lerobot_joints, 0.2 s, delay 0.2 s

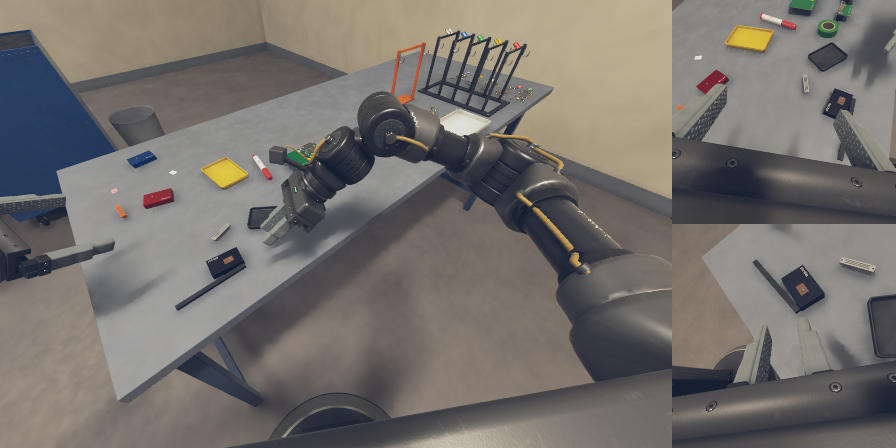R joints 79 18 -69 105 -63 8 -98, 456 76 106, -15 74 -65, 99 13 -9, 28. L joints 38 100 -27 143 -35 -5 -87, 438 348 195, 72 -46 -52, -64 -72 -25, 110. Torso joints 644. Camera 128 -10 487, 65 -9 -75, -14 -99 0
{"right_j1.pos": 78.9, "right_j2.pos": 18.1, "right_j3.pos": -68.5, "right_j4.pos": 104.7, "right_j5.pos": -62.7, "right_j6.pos": 8.2, "right_j7.pos": -98.3, "right_grip.pos": 25, "left_j1.pos": 38.4, "left_j2.pos": 99.7, "left_j3.pos": -26.8, "left_j4.pos": 143.2, "left_j5.pos": -35.4, "left_j6.pos": -5.1, "left_j7.pos": -87.1, "left_grip.pos": 100, "t1.pos": 644.0}

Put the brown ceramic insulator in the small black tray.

{"right_j1.pos": 76.9, "right_j2.pos": 9.6, "right_j3.pos": -73.4, "right_j4.pos": 92.7, "right_j5.pos": -58.1, "right_j6.pos": 6.5, "right_j7.pos": -111.3, "right_grip.pos": 25, "left_j1.pos": 38.4, "left_j2.pos": 99.7, "left_j3.pos": -26.8, "left_j4.pos": 143.2, "left_j5.pos": -35.4, "left_j6.pos": -5.1, "left_j7.pos": -87.1, "left_grip.pos": 100, "t1.pos": 644.1}
